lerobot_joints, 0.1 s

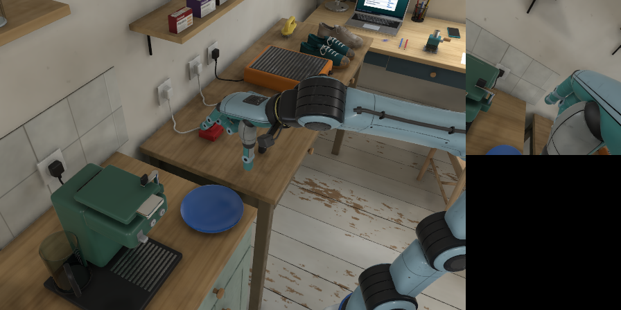R joints -74 -19 -2 97 -38 61 48, 477 394 378, 26 19 -95, 80 50 32, 80, tips 18 -13 147, 19 119 149, 7 52 88, -12 47 79, -26 46 71. Camera -158 582 930, 71 -23 -66, -29 -96 2
{"j1.pos": -74.0, "j2.pos": -19.1, "j3.pos": -1.8, "j4.pos": 97.5, "j5.pos": -37.8, "j6.pos": 61.2, "j7.pos": 47.8, "grip.pos": 70, "thumb_x.pos": 17.9, "thumb_y.pos": -12.9, "thumb_z.pos": 146.9, "index_x.pos": 18.6, "index_y.pos": 118.9, "index_z.pos": 149.4, "middle_x.pos": 7.2, "middle_y.pos": 51.7, "middle_z.pos": 88.4, "ring_x.pos": -12.0, "ring_y.pos": 47.3, "ring_z.pos": 79.2, "little_x.pos": -25.6, "little_y.pos": 46.3, "little_z.pos": 71.0}

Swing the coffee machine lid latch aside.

{"j1.pos": -77.6, "j2.pos": -16.8, "j3.pos": 0.9, "j4.pos": 98.8, "j5.pos": -42.4, "j6.pos": 53.6, "j7.pos": 52.6, "grip.pos": 70, "thumb_x.pos": 17.7, "thumb_y.pos": -12.6, "thumb_z.pos": 147.0, "index_x.pos": 18.5, "index_y.pos": 124.1, "index_z.pos": 147.4, "middle_x.pos": 7.1, "middle_y.pos": 52.2, "middle_z.pos": 88.0, "ring_x.pos": -12.0, "ring_y.pos": 47.2, "ring_z.pos": 79.5, "little_x.pos": -25.3, "little_y.pos": 46.3, "little_z.pos": 70.8}
